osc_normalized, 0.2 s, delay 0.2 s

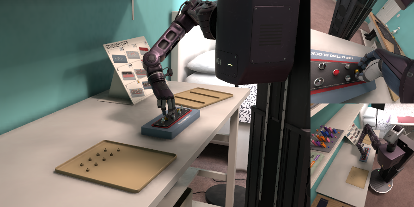R 162 -334 64, 0 0 -100, -16 99 0, 19, tips 12 23 105, 20 55 105, 5 55 105, -8 35 54, -18 33 50. Base. Camera 625 892 475, -31 -91 -27, -95 32 0

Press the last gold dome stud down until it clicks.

[0.000, 0.000, 0.000, 0.000, 0.000, 0.000, 0.87, 0.000, 0.020, 0.000, 0.000, -0.017, 0.001, 0.000, -0.022, 0.001, 0.000, 0.000, 0.000, 0.000, 0.000, 0.000, 0.000, 0.000, 0.000]
